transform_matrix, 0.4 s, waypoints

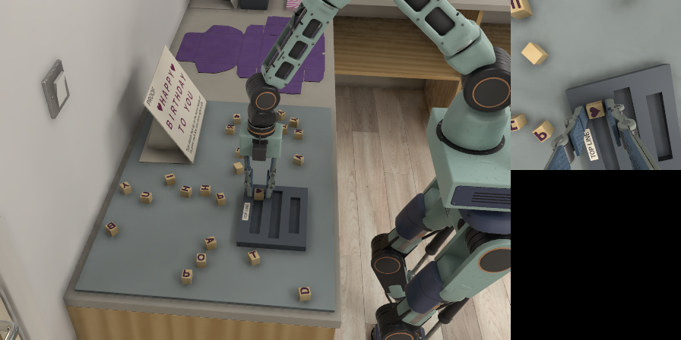R 505 30 851, 1 1 -100, -100 0 -1, 32. Base. Camera 437 1048 1793, 6 -75 -65, -100 -8 1
matrix: -0.003 -1.000 0.012 0.505 -1.000 0.003 0.005 0.030 -0.005 -0.012 -1.000 0.851; gripper: 0.032
base: 0.000 0.000 0.000

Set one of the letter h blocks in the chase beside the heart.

matrix: 0.196 -0.981 0.009 0.514 -0.981 -0.196 0.001 0.030 0.001 -0.009 -1.000 0.878
base: 0.000 0.000 0.001
